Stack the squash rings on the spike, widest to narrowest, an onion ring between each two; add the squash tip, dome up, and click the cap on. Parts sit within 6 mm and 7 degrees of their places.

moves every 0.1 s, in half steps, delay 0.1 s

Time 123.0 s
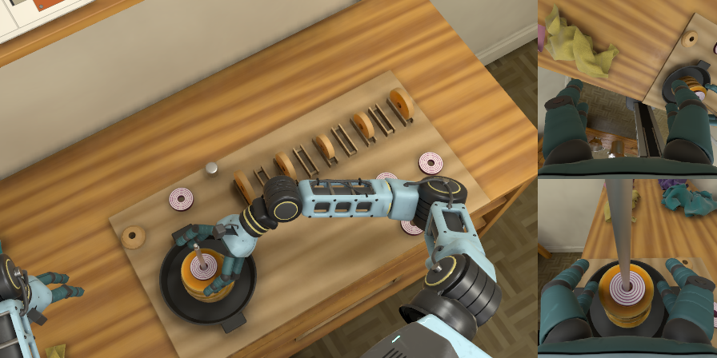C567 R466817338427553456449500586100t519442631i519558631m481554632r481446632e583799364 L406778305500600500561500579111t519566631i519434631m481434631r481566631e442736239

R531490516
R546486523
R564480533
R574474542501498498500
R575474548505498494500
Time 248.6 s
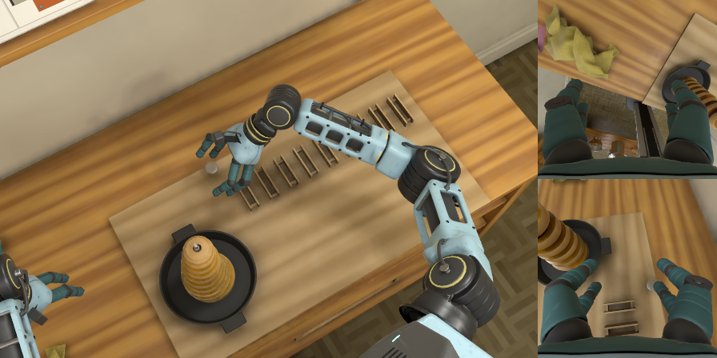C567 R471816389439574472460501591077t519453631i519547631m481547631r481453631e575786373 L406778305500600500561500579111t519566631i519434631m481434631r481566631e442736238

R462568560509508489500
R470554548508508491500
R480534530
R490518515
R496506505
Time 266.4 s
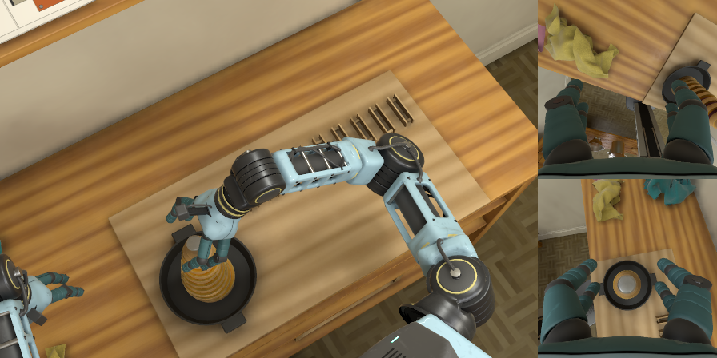C567 R466776338443579478464500593079t519453631i519547631m481548631r481452631e557775374 L406778305500600500561500579111t519566631i519434631m481434631r481566631e442736239

R569464524e555484518
R589460531
R598462533500500500500
R598468533
R585474530
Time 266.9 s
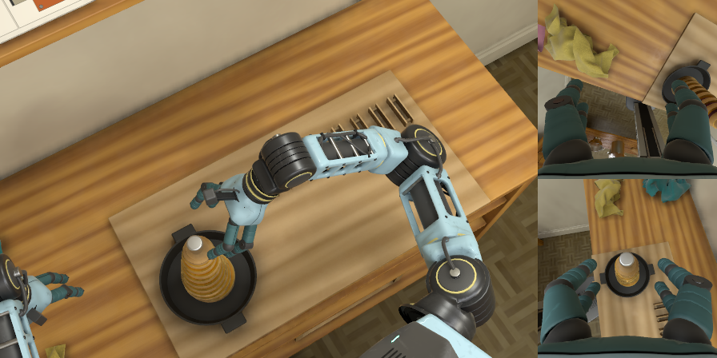C567 R479770343442579478464500593079t519452631i519548631m481548631r481452631e568772377 L406778305500600500561500579111t519566631i519434631m481434631r481566631e442736238

R567482523
R544488514
hold
hold
hold
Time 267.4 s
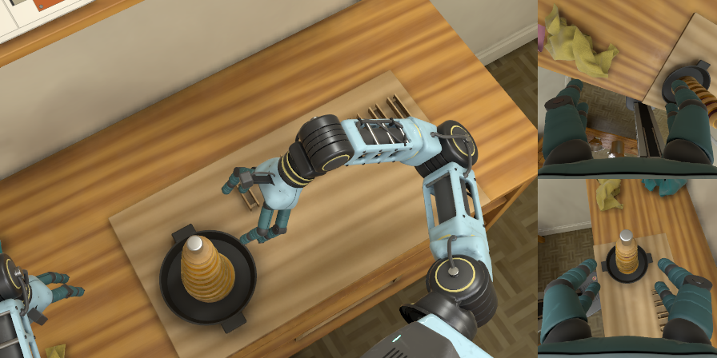C567 R491766348442579478464500593079t519452631i519548631m481548631r481452631e580771378 L406778305500600500561500579111t519566631i519434631m481434631r481566631e442736239

hold
hold
hold
hold
hold
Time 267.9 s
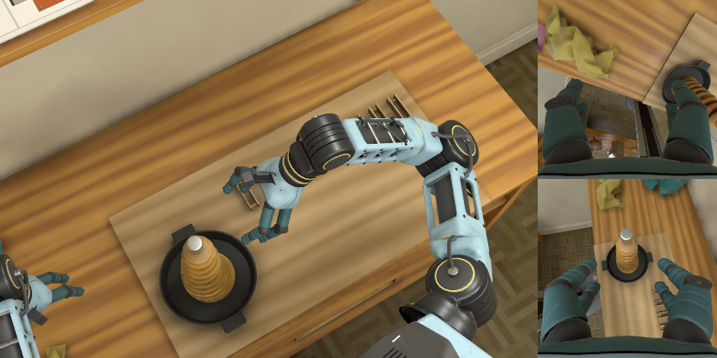C567 R491766348442579478464500593079t519452631i519548631m481548631r481452631e580770378 L406778305500600500561500579111t519566631i519434631m481434631r481566631e442736239

hold
hold
hold
hold
hold
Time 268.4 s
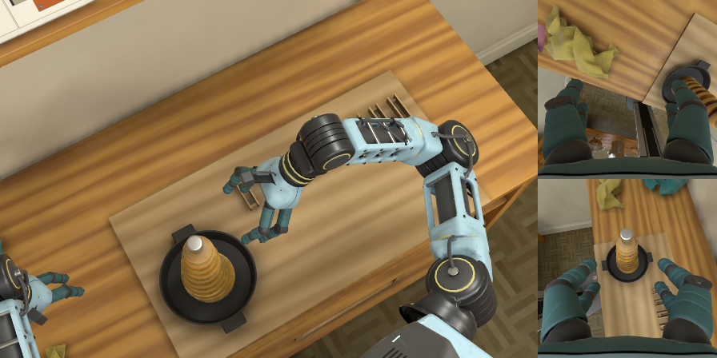C567 R491766348443579478464500593079t519452631i519548631m481548631r481452631e580770378 L406778305500600500561500579111t519566631i519434631m481434631r481566631e442736239

done
